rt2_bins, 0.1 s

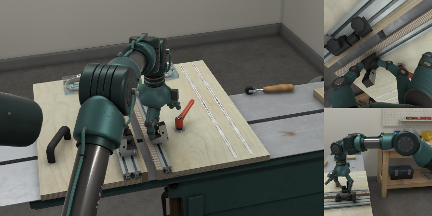R 240 -683 75, 0 0 -100, 22 -97 0, 83, tips 0 -47 144, 35 103 129, 12 5 140, -12 104 128, -35 103 128. Camera -522 444 944, 47 -72 -51, -85 -53 -4

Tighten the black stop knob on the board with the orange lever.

0 128 130 128 128 128 128 108 128 128 129 128 128 128 128 128 128 128 128 128 128 128 128
